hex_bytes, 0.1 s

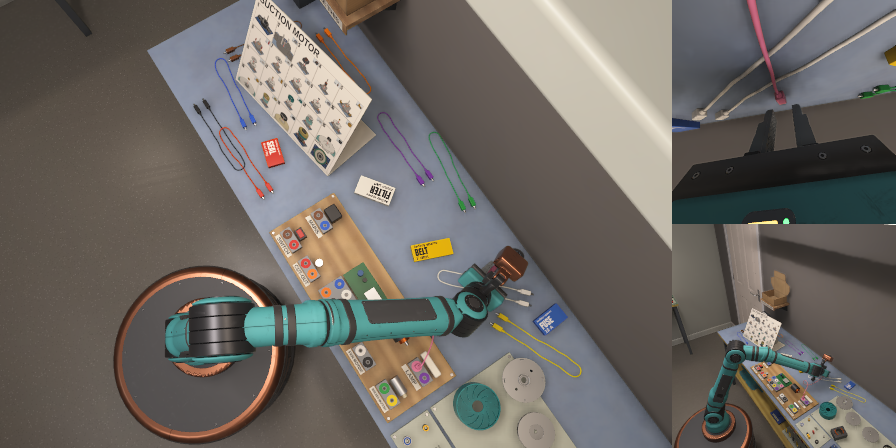R 411 1233 164, 56 63 54, -69 0 72, 24. Base. Camera 1268, -1 97 23, 100 1 0

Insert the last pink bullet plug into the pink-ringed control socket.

82480281A800800800C89800800800
